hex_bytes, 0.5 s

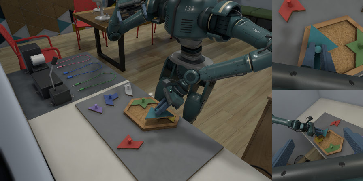R -18 244 945, 18 41 -89, -97 20 -10, 110. L 87 563 651, -63 77 -7, -12 0 99, 13. Base. Camera 653, -1 57 82, 100 2 0

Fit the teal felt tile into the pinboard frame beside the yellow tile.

8008008008008008000007AA80486D8177E4807FFF800800800
